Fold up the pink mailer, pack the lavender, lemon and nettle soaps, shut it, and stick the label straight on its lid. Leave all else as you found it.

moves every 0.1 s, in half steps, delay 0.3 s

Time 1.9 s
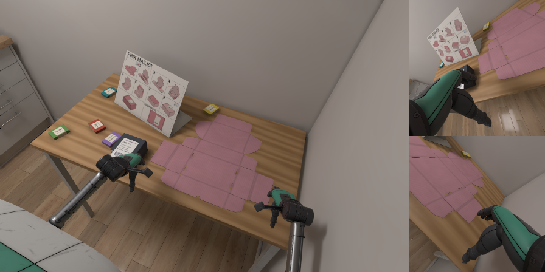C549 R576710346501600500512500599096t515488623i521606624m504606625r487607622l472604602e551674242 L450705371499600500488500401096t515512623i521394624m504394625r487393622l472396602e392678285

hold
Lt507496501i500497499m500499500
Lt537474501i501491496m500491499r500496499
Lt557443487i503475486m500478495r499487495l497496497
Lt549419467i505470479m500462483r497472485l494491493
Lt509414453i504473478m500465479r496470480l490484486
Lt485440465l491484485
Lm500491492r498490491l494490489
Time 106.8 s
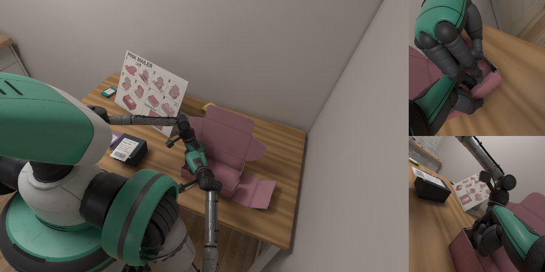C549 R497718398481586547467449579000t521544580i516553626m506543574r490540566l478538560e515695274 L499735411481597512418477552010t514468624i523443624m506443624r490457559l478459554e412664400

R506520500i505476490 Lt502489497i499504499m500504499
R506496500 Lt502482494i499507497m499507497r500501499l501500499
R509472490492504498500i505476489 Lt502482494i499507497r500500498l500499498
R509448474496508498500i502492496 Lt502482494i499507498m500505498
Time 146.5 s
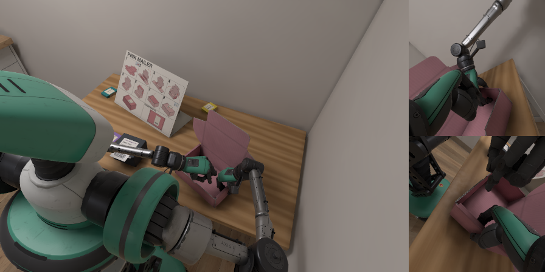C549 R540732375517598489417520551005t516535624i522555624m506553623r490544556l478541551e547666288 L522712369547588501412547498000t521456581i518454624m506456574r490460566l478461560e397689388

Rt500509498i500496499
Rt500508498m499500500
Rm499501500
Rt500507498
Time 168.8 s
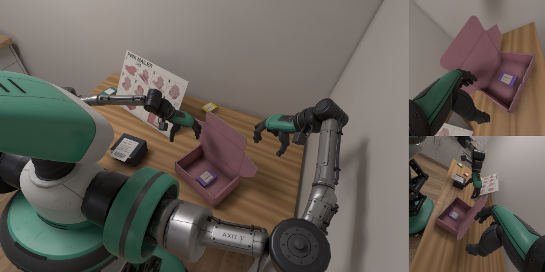C549 R561648368500600500427500568062t515508624i524585625m506585625r490540566l478539559e549615279 L492690408500600500403500474088t515504624i521402625m504402625r488401622l473403606e385654412

Rt500499500i500501500m500501500
Rt500495501i499506502m500504501r499500503l501500501
Rt500488500i498512501m499510501r499501525l502497513 L500500500
Rt500484499i497517499m499516500r497526550l499511539
Rt500486498i498511498m498516499r495558549l494542546
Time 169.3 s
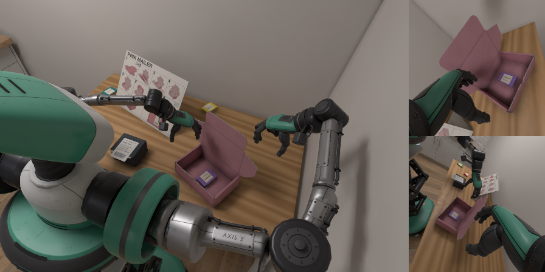C549 R561648368500600500427500568063t515507624i524586625m506586625r490540566l478539559e550615279 L492690408500600500403500474088t515504624i521402625m504402625r488401622l473403606e386654412

Ri499507498m499511499r499558527l491562528
Rt500496499r501534506l495549505
Rr502514498l499524494
Ri500501500r500509499l500510495
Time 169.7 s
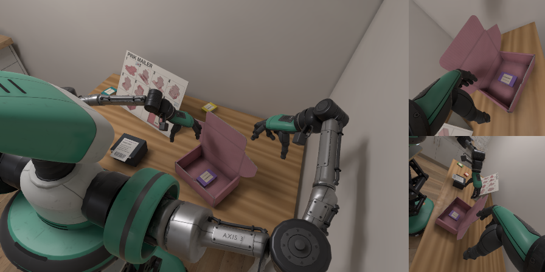C549 R561648368500600500427500568096t515490624i521603625m504603625r486580622l475564607e549615279 L492690408500600500403500474088t515504624i521402625m504402625r488401622l473403606e386654412

Rl500506497
B500500501
B501501506
B502503515
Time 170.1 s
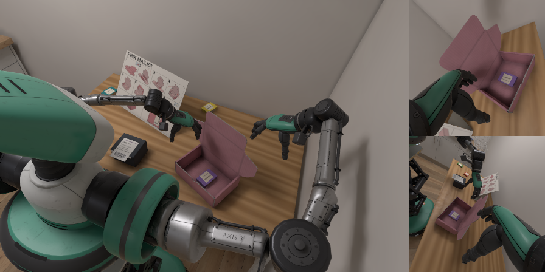C549 R561648368500600500427500568096t515487623i521606624m504606625r488605622l473600605e549615279 L492690408500600500403500474088t515504624i521402625m504402625r488401622l473403606e386654412

B503504526
B504506535
B505508544
B506509552
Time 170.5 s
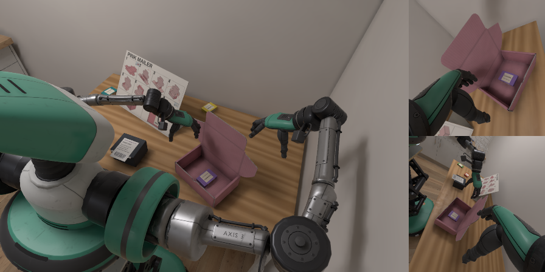C549 R559648372500600501425499566096t515487623i521606624m504606625r488607622l472604602e550615285 L489690411500600500404500471088t515504624i521402625m504402625r488401622l473403606e381654411

B506510559
B507511566
B507512571
B508513576
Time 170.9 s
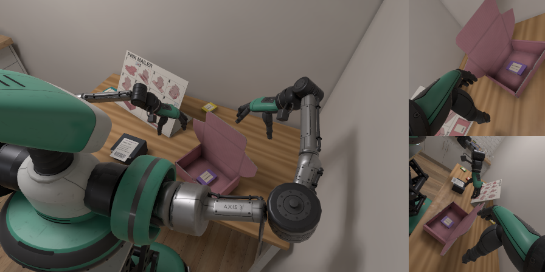C549 R548648393500600500416500555096t515487623i521606624m504606625r488607622l472604602e551615308 L473690422500600500409500458088t515504624i521402625m504402625r488401622l473403606e365654406

B508514579
B509514581
B508514582
B508514582
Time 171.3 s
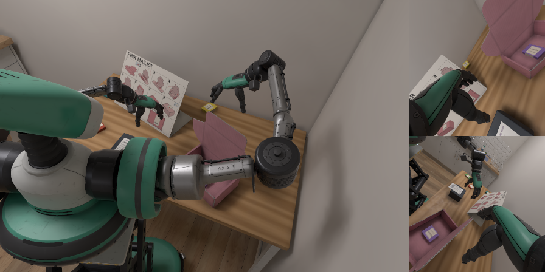C549 R525648422500600500406500535096t515487623i521606624m504606625r488607622l472604602e546615340 L446690433500600500420500439088t515504624i521402625m504402625r488401622l473403606e342654395

B508514581
B508513578
B508512573
B508512568
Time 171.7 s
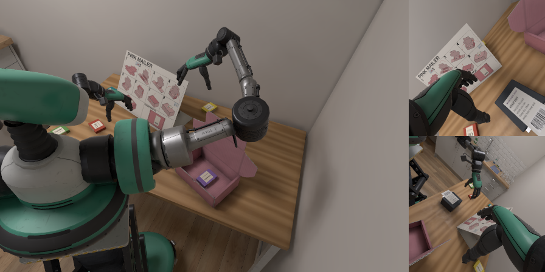C549 R492648447500600500401500512096t515487623i521606624m504606625r488607622l472604602e532615373 L412691439500600500438500422088t515504624i521402625m504402625r488401622l473403606e322654376

B507511562
B506509556
B505508548
B504507539
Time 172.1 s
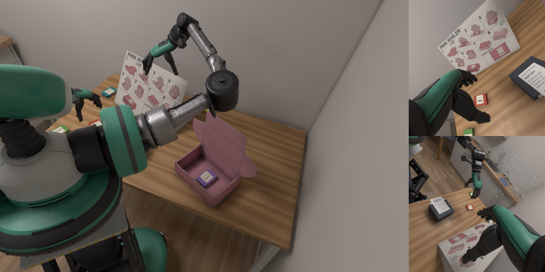C549 R458648462500600500400500490096t515487623i521606624m504606625r488607622l472604602e515615397 L382690438500600500456500410088t515504624i521402625m504402625r488401622l473403606e308654358

B503505529
B502503520
B501502510
hold
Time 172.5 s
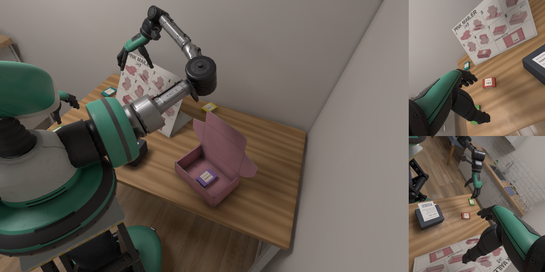C549 R436648468500600500403500477096t515487623i521606624m504606625r488607622l472604602e502615410 L364690433500600500468500405088t515504624i521402625m504402625r488401622l473403606e302654345

hold
hold
hold
hold
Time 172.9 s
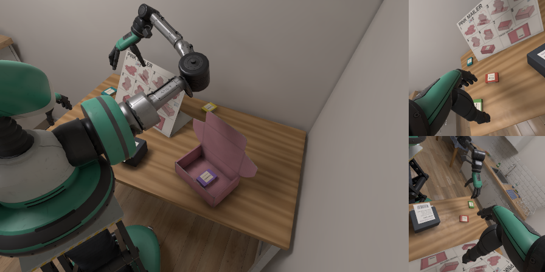C549 R432648469500600500403500474096t515487623i521606624m504606625r488607622l472604602e501615412 L361690432500600500471500404088t515504624i521402625m504402625r488401622l473403606e301654344

R518496505500516500500t500504501i500497501m500496500r500497500l500498501 L467524520500514500500t500502500i500498500m500498500r500498500l500497498
R538494510500530500500t500507502i500498500m500499500r500496500l500497502 L436550543500528500500t500507499i500495500m500492500r500493500l499493496
R549496517500538500500t500512503i500496501m500498500 L421562552500534500500t500507499r500493500
R557500521500538498500t500501500i500499500m500498500e516462455 L421560552500534498500i500495499r500495500l499494497
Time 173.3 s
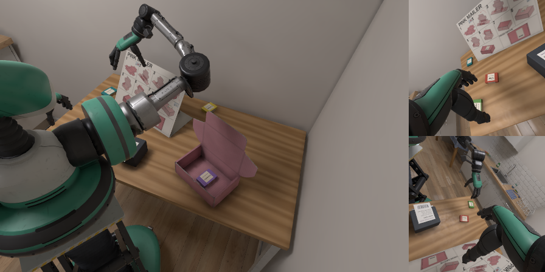C549 R432648469500600500403500476096t515488623i521606624m504606625r488607622l472604602e502616410 L361691432500600500469500405088t515505624i521402625m504402625r488401622l473403606e301655343

R563504525500538498500 L421560550500534498500l499495497
R565508528500538498500 L427554548502532500500
R566510530500538500500 L454536530502520500500l500498499
R570512532500536500500 L483514511
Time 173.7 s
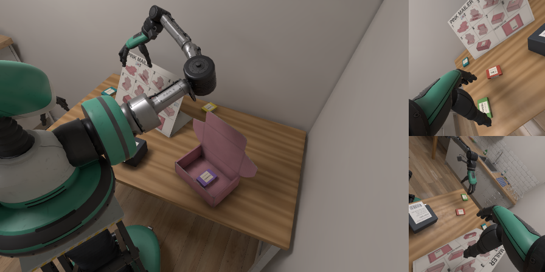C549 R444647473500600500400500503092t515495625i521602625m504603625r488603622l472601604e506611402 L344704443501600499447499415096t515512623i521395625m504394625r487393622l472398604e304659346

R570512530500536498500
R570512530502538498500e503482478 L500498498502500502500
R567512528502538498500e501482480
R563514527500538498500e501486484
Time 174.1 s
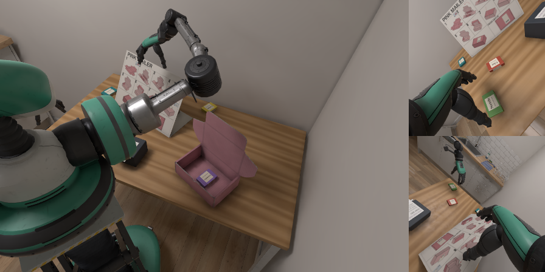C549 R458650479499600499405500530095t515492624i521602625m504602625r488603622l472601604e508608396 L336710448501600499438500422096t515512623i521394624m504394625r487393622l472396603e308660349

R561516527500538500500e501490486
R561516525500538500500e503498488
R561518523500536498500e507506490
R557520521500536498500e504502492 L500498500
